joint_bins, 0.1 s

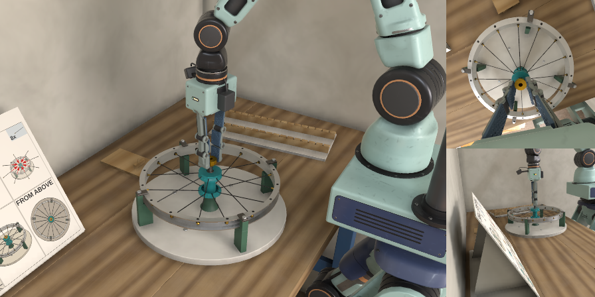R joints 5 20 21 126 -12 36 -145, 395 91 156, 0 0 -100, -18 -98 0, 27. Torso joints 358. Base. Camera -100 918 752, 42 -75 -51, -86 -50 3

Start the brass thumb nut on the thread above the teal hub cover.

128 129 127 129 127 126 129 0 128 128 128 128
